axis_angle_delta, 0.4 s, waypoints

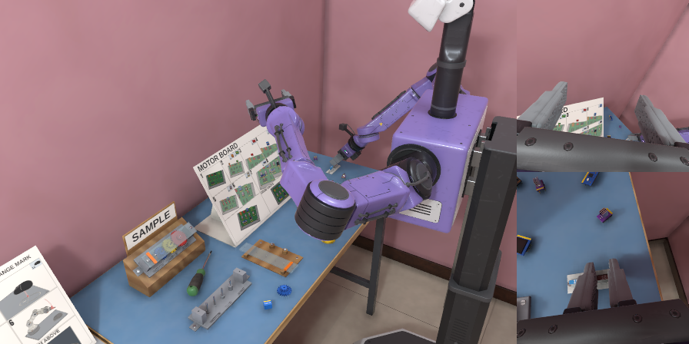R 498 -433 32, 64 -4 -77, -7 -100 0, 19. L 504 106 499, 67 -74 -7, -72 -67 18, 94. Base. Camera -113 1157 987, 46 -73 -51, -86 -51 -4

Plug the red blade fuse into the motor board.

right position: 0.0 0.1 1.7; rotation: 0.02 0.64 0.77 0.1; gripper: 1.0
left position: 0.0 0.0 0.0
base: 0.0 0.0 0.0
